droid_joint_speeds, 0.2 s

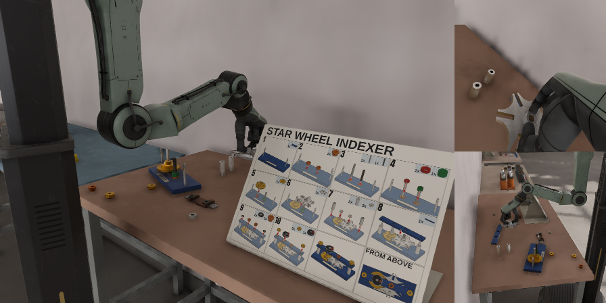R joints -12 -8 116 8 -72 -13, 493 139 121, 0 0 -100, 90 43 0, 9, tips 22 35 129, 24 71 132, 8 55 76, -13 51 67. Torso joints 825. Base. Camera -132 -821 442, 48 84 -27, 87 -50 -1

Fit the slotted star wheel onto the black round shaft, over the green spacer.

[-0.08, 0.01, 0.04, 0.35, -0.16, -0.61, 1.00, 0.000, 0.000, 0.000, 0.004, 0.000, -0.005, 0.000, 0.000, 0.000, 0.000, 0.000, 0.000, 0.000, 0.000, 0.000, 0.00]
